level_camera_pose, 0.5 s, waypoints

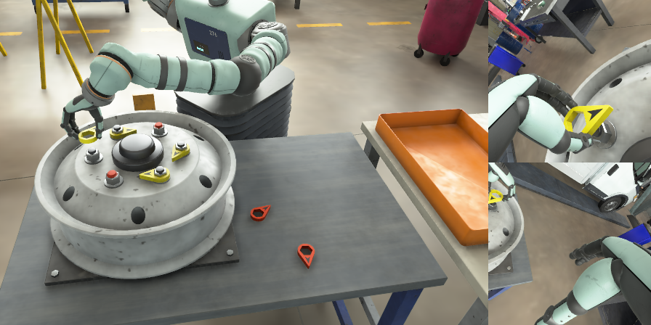R -383 314 1091, 0 100 0, -64 0 -77, 81, tips 13 -10 103, 18 89 104, 3 90 105. L -333 536 743, -1 100 0, 100 1 -9, 34, tips 13 -14 105, 18 -62 106, 3 -59 105. Base. Camera 783, 3 63 77, 100 -4 0
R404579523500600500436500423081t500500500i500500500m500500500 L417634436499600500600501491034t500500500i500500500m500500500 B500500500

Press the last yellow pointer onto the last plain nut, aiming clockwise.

R404579523500600500436500424081 L417637436500600500600500494019t501487498i500508498m501504499
